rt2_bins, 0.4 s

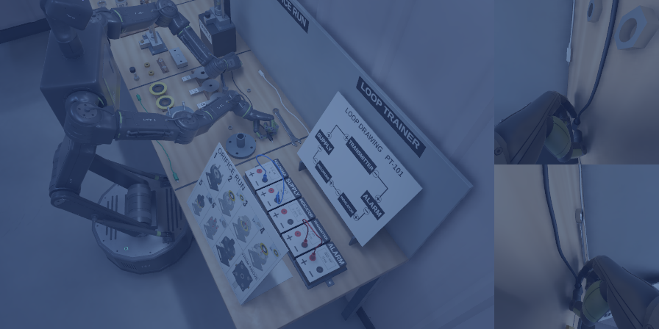R 638 -61 1, 20 -70 -68, 97 22 6, 2, tips 16 35 105, 19 60 107, 7 45 63, -10 43 56, -22 42 51. L 531 388 1, -14 72 -68, -97 -25 -6, 13, tips 15 -25 106, 18 -64 108, 6 -43 74, -10 -40 66, -22 -39 60. Base. Camera 397 -1053 1294, 8 56 -82, 99 -15 -1

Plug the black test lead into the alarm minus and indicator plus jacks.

0 128 128 128 128 128 128 255 128 128 128 128 128 128 128 128 128 128 128 128 128 128 128 128 128 128 128 128 128 255 129 111 122 130 140 120 128 128 125 128 128 126 129 128 125 128 128 128
